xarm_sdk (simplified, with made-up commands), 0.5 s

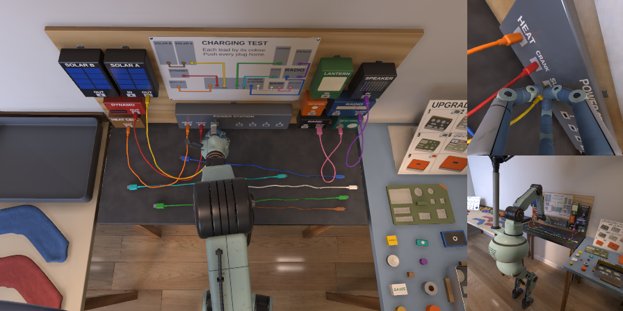R 645 140 849, 85 14 -51, 39 -81 43, 3, tips 0 -12 145, 3 1 140, -9 9 145. Base. Camera 172 38 1877, 35 3 -94, 9 -100 1
arm.set_servo_cartesian([644.9, 140.4, 849.0, 139.9, -48.2, 57.8])
arm.set_gripper_position(17)
arm.move_thumb(0.0, -12.4, 145.1)
arm.move_index(3.3, 1.4, 140.4)
arm.move_middle(-8.8, 8.6, 145.0)
base.move(0.0, 0.0, 0.0)

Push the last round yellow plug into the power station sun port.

arm.set_servo_cartesian([655.1, 140.9, 849.3, 139.3, -48.4, 61.2])
arm.set_gripper_position(0)
arm.move_thumb(0.0, 3.7, 136.1)
arm.move_index(-7.8, -3.6, 133.3)
arm.move_middle(9.3, -6.4, 131.0)
base.move(0.1, 0.0, 0.0)
